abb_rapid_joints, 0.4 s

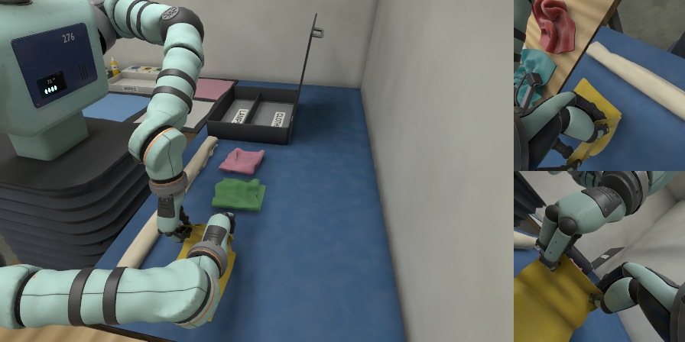R joints 38 39 -30 70 148 -83 -65, 496 -138 75, 0 62 -79, 0 79 62, 0, tips 14 37 103, 18 45 105, 4 46 104. L joints 104 -1 -103 65 119 -69 12, 407 -140 76, 11 55 -83, -2 84 55, 0, tips 12 -35 103, 18 -45 105, 4 -46 105. Torso joints 267. Base. Camera 662 -528 527, -21 79 -58, 97 25 0
T_ROB_R: MoveAbsJ [38.0,38.7,-29.5,70.1,148.0,-83.4,-65.1], vmax, fine, tool0;
T_ROB_R: g_MoveTo 0.0;
T_ROB_R: Set_thumb [13.6,36.9,102.6];
T_ROB_R: Set_index [17.7,45.1,104.7];
T_ROB_R: Set_middle [4.0,46.1,103.9];
T_ROB_L: MoveAbsJ [104.4,-1.2,-102.5,65.3,118.7,-68.6,11.8], vmax, fine, tool0;
T_ROB_L: g_MoveTo 0.0;
T_ROB_L: Set_thumb [11.6,-35.5,103.3];
T_ROB_L: Set_index [18.3,-44.8,104.7];
T_ROB_L: Set_middle [3.5,-46.0,104.9];
Set_torso [266.7];
Set_base [0.0,0.0,0.0];

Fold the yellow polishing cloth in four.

T_ROB_R: MoveAbsJ [37.1,39.4,-25.3,67.2,149.5,-90.4,-63.6], vmax, fine, tool0;
T_ROB_R: Set_thumb [14.5,44.9,99.4];
T_ROB_R: Set_index [17.0,38.2,101.9];
T_ROB_R: Set_middle [3.7,44.9,103.3];
T_ROB_L: MoveAbsJ [99.3,-2.2,-95.6,62.5,112.2,-68.1,9.3], vmax, fine, tool0;
T_ROB_L: Set_thumb [13.8,-46.0,99.3];
T_ROB_L: Set_index [17.5,-38.4,102.2];
T_ROB_L: Set_middle [4.1,-42.1,103.1];
